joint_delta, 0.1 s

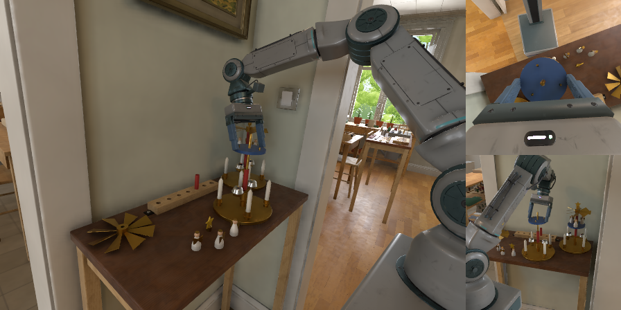R joints 27 42 43 79 -19 92 22, 554 -3 214, -41 4 -91, 9 100 0, 95. Torso joints 536. Base. Camera 103 500 369, 69 -67 -27, -67 -73 9

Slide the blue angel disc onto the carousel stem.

R498523490528486452505490
